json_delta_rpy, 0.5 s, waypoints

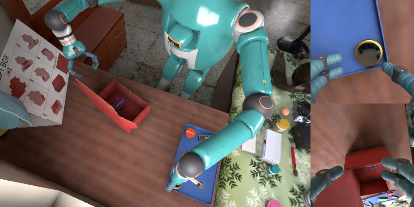R 530 -242 150, 0 37 -93, -99 15 6, 60, tips 0 -39 138, 12 38 139, -12 38 139. L 616 348 35, 2 -1 -100, 100 -2 2, 62, tips 0 40 139, 12 -39 139, -12 -39 140. Base. Camera 782 309 796, -43 -27 -86, -62 78 6

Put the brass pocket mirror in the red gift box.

{"right": {"position": {"x": 0.0, "y": -0.1, "z": -0.3}, "grip": 0.48, "thumb": {"thumb_x": 0.0, "thumb_y": -0.7, "thumb_z": -0.2}, "index": {"index_x": 0.0, "index_y": 0.1, "index_z": -0.1}, "middle": {"middle_x": 0.0, "middle_y": 0.1, "middle_z": -0.1}}, "left": {"position": {"x": 1.1, "y": -2.2, "z": -15.3}, "thumb": {"thumb_x": 0.0, "thumb_y": 0.5, "thumb_z": 0.2}, "index": {"index_x": 0.0, "index_y": 0.1, "index_z": 0.1}, "middle": {"middle_x": 0.0, "middle_y": 0.2, "middle_z": -0.6}}, "base": {"forward": 0.0, "left": -0.2, "turn_left": 0.0}}
